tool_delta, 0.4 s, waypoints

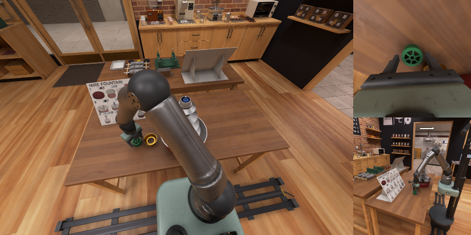R -259 676 364, 0 100 0, 59 0 81, 72. Base. Camera 710, 0 77 64, 100 0 0

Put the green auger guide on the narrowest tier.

R500500511500500500500 B500500500
